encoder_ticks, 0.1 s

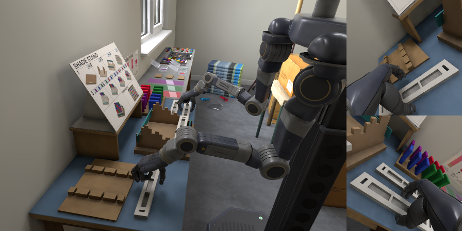R joints 81 17 -45 86 35 -66 -39, 440 -443 27, 4 0 -100, 100 -2 4, 46, tips 15 17 124, 24 77 125, 6 78 125, -10 40 66, -21 39 60. L joints -34 13 41 91 -3 -62 -9, 527 193 43, 4 1 -100, -100 1 -4, 70, tips 15 -4 124, 24 -89 125, 6 -89 125, -10 -40 66, -21 -39 60. Torso joints 623. Base. Camera 391 799 644, 9 -88 -47, -99 -13 5
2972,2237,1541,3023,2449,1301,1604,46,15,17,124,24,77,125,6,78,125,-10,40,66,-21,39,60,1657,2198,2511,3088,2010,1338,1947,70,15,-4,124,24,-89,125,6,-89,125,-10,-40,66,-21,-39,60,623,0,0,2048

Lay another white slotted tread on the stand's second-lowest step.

2971,2231,1542,3005,2451,1319,1589,37,16,27,123,23,72,125,6,74,124,-10,41,66,-21,39,59,1657,2198,2511,3088,2010,1338,1947,70,15,-4,124,24,-90,125,6,-89,125,-10,-41,66,-21,-39,59,623,0,0,2048
